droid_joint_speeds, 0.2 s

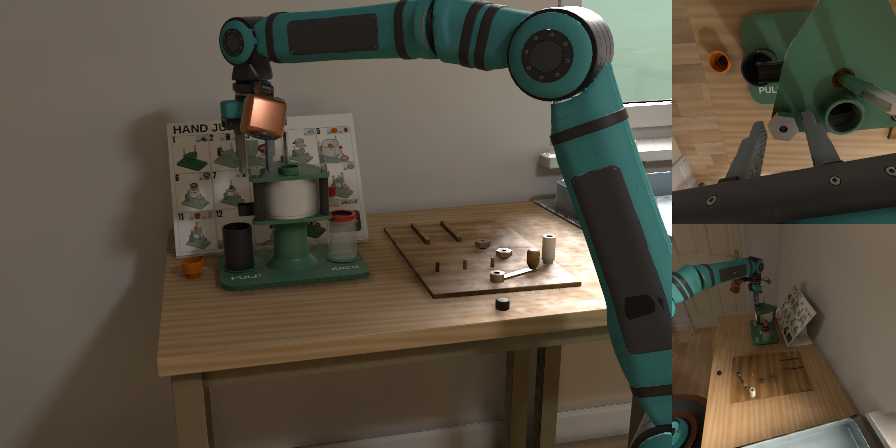R joints -41 17 76 0 87 -144, 640 503 226, 0 1 -100, 9 -100 -1, 40. Camera -672 712 505, 92 -25 -29, -27 -96 -3

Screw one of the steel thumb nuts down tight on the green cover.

[0.00, 0.00, 0.00, 0.00, 0.00, -0.10, 0.64]
